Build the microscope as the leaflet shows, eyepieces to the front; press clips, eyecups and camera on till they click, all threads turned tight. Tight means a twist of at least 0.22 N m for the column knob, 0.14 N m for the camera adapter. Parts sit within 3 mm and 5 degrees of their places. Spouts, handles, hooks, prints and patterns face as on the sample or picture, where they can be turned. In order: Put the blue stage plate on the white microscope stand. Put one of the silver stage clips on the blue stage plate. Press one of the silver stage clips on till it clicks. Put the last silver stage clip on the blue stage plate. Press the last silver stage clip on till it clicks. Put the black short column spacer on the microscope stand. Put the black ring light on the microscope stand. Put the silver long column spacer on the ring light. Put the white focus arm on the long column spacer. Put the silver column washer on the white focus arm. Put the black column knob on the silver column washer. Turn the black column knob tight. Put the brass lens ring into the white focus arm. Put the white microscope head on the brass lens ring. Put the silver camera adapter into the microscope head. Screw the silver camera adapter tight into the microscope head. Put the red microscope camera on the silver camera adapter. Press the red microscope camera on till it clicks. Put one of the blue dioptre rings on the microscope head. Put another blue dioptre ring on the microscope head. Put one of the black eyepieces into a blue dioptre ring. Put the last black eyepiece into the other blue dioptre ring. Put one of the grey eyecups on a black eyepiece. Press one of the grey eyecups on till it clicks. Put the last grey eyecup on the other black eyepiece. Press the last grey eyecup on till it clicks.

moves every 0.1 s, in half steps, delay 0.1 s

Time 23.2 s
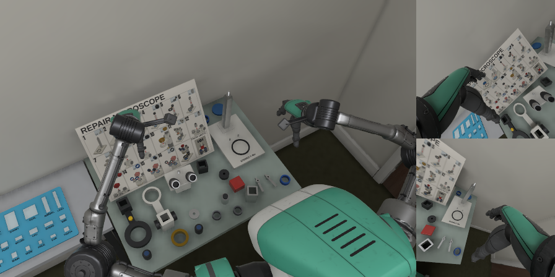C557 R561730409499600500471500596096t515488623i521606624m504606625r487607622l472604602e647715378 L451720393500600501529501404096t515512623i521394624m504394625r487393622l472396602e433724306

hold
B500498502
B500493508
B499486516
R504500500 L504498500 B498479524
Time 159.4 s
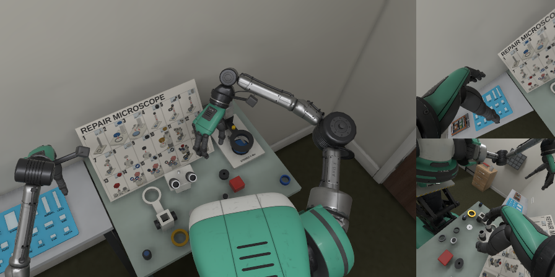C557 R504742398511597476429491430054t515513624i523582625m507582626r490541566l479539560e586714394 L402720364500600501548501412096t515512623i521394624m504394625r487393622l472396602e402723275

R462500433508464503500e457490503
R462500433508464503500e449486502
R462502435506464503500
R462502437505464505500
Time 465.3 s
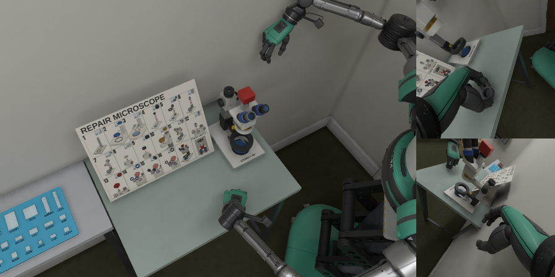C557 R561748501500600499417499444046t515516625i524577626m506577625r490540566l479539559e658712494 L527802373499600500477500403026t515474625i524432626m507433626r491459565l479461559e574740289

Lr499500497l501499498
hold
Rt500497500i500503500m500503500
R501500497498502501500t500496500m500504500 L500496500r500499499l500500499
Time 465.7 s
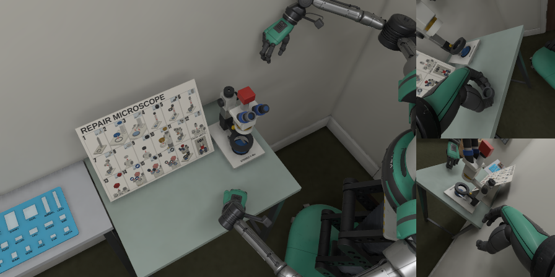C557 R561748501500600499417499444046t515516625i524577626m506577625r490540566l479539559e658712494 L527802373499600500477500403026t515474625i524433625m507433626r490459561l479460556e574740289

R500500496t500498500i500502500m500502500 L500488500
R498498492495506503500t500494500i500505500m500505500 L500476500
R497496484492512506500t500498500i500502500m500502500 L501464502
R498498477486518509500t500493500i500507500m500507500 L507448514505500502500
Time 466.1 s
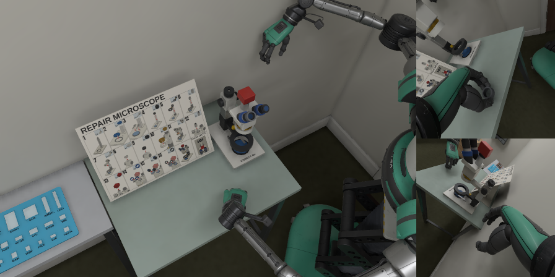C557 R561748500499600497416497445053t515513625i524580626m506581625r490540566l479539559e659712494 L527799373499600500477500403026t515474625i524433625m507433626r490459560l479460555e573739288

R499498470483520510500t500498500i500502500m500502500 L515432526510500506500
R497498466479524512500t500493500i500507500m500507500 L520420537513500509500
R495498462479526512500t500493500i500507500m500507500 L522412545516500510500e496482487
R497498461478528515500m500506500 L523408549519500511500e493480490
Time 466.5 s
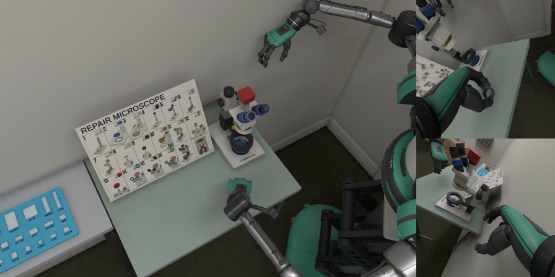C557 R560747495492599488411487457062t515508625i524585626m506586625r490540566l479539559e666708494 L529788377496600505477504403026t515474625i524433625m507433626r490459560l479460555e573737285

R496498460478528515500 L524406550519500511500
R494498461478528515500 L527404551519500511500
R494500461478526515500 L527406551520500510500
R494500461477526513500 L526408554520500510500
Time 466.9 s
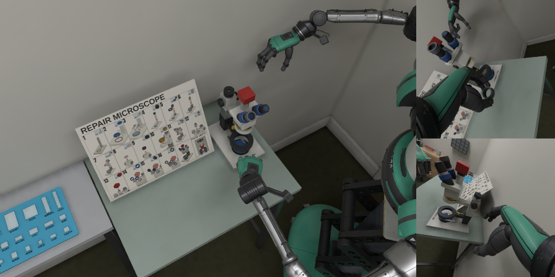C557 R558747485476594475406471482075t515502625i524592626m506592625r490540566l479539559e675701493 L535766389487597519476516404026t515474625i524433625m507433626r490459560l479460555e571733284

R494498461477528513500 L527410556519500511500
R494500461477528513500 L529412559519500511500
R496500460477526513500 L529414561519500511500
R495500462477526513500 L530418563519500511500e479484535
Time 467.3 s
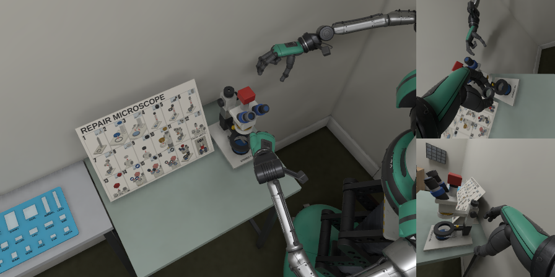C557 R557746476461586466408461506076t515501625i524592626m506592625r490540566l479539559e679695492 L540746402479592533475527407026t515474625i524433625m507433626r490459560l479460555e569731288

R496502464475524512500 L531420565519500511500
R494504465471522514500 L529426561518502509500
R494504469470520512500 L525436557516502510500
R493508472469516510500 L513466549512500507500
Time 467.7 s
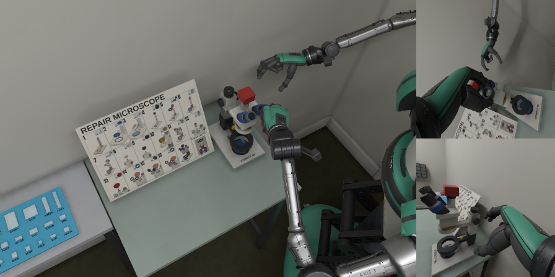C557 R555746468447574459415456530076t515501625i524592626m506592625r490540566l479539559e679692492 L547729416473585544472537412026t515474625i524433625m507433626r490459560l479460555e564728297

R494510474467514509500 L502496541509500505500
R493508477466512512500 L497510526
R495510476468512511500 L496510511
R494510474467512509500 L499506503
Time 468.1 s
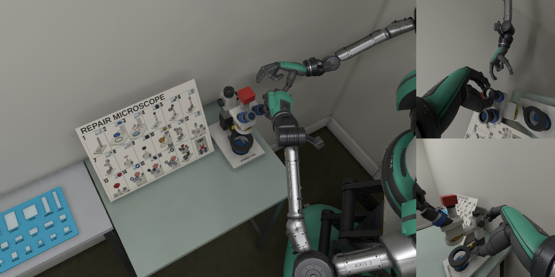C557 R553748462437558449423460550076t515501625i524592626m506592625r490540566l479539559e677697493 L548725425469581550470541414026t515474625i524433625m507433626r490459560l479460555e563728303

R495512476467512509500
R496512478467512509500 L500500500
R495512476467512509500
R493512477465512510500
